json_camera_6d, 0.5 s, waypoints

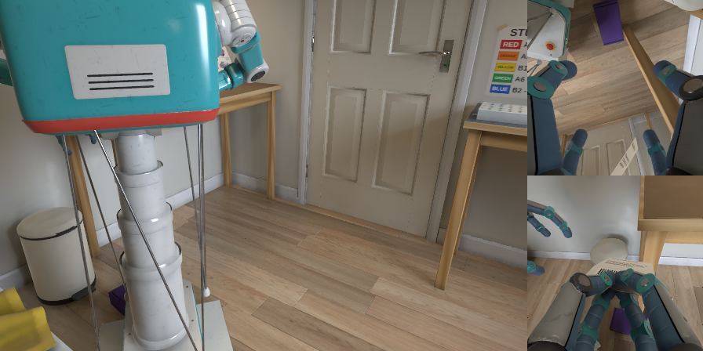R -463 -186 1267, -83 27 49, 56 49 67, 0, tips 0 -7 123, 7 0 123, 0 6 124, -5 0 122. L -625 -113 1206, 15 77 62, -98 4 19, 100, tips 0 57 123, 57 0 123, 0 -56 123, -57 0 123. Base. Camera 1133, 0 -92 -38
{"right": {"position": [-0.463, -0.186, 1.267], "rotation": [0.058, -0.830, 0.555, 0.559, 0.488, 0.671], "gripper": 0.000, "thumb": [0.000, -0.007, 0.123], "index": [0.007, 0.000, 0.123], "middle": [0.000, 0.006, 0.124], "ring": [-0.005, 0.000, 0.122]}, "left": {"position": [-0.625, -0.113, 1.206], "rotation": [-0.120, 0.633, -0.764, -0.981, 0.044, 0.191], "gripper": 0.100, "thumb": [0.000, 0.057, 0.123], "index": [0.057, 0.000, 0.123], "middle": [0.000, -0.056, 0.123], "ring": [-0.057, 0.000, 0.123]}, "base": [0.000, 0.000, 0.000]}

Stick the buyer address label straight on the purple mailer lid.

{"right": {"position": [-0.469, -0.025, 1.339], "rotation": [0.036, -0.816, 0.577, 0.587, 0.485, 0.649], "gripper": 0.000, "thumb": [-0.002, 0.005, 0.116], "index": [-0.011, 0.001, 0.111], "middle": [0.000, -0.015, 0.108], "ring": [0.016, 0.001, 0.107]}, "left": {"position": [-0.612, -0.015, 1.268], "rotation": [-0.144, 0.657, -0.740, -0.976, 0.031, 0.217], "gripper": 0.100, "thumb": [0.000, 0.057, 0.123], "index": [0.057, 0.000, 0.123], "middle": [0.000, -0.056, 0.123], "ring": [-0.057, 0.000, 0.123]}, "base": [0.000, 0.000, 0.000]}
